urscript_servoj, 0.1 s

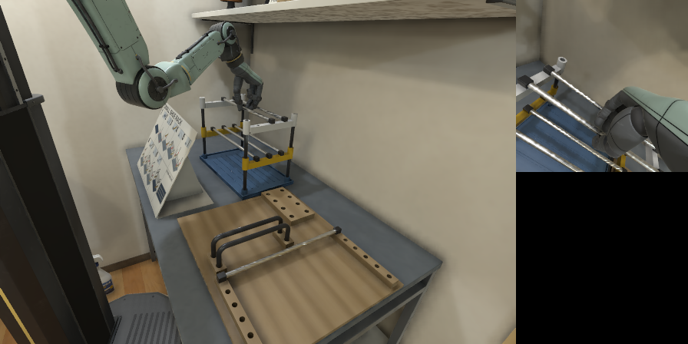R joints -53 17 100 -14 -88 24, 450 438 281, -9 -4 -100, 90 43 -10, 18, tips 19 37 149, 31 75 150, 8 74 150, -14 49 77. Torso joints 824. Base. Camera 365 -568 524, 13 88 -46, 99 -12 5
servoj([-0.9189, 0.2914, 1.7509, -0.2395, -1.5430, 0.4131])
rq_move(216)
set_thumb([0.019, 0.037, 0.149])
set_index([0.031, 0.075, 0.150])
set_middle([0.008, 0.074, 0.150])
set_ring([-0.014, 0.049, 0.077])
set_torso([0.824])
set_base([0.000, 0.000, 0.0000])

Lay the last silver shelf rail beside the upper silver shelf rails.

servoj([-0.9180, 0.2925, 1.7552, -0.2392, -1.5481, 0.4111])
rq_move(217)
set_thumb([0.019, 0.038, 0.149])
set_ring([-0.014, 0.049, 0.079])
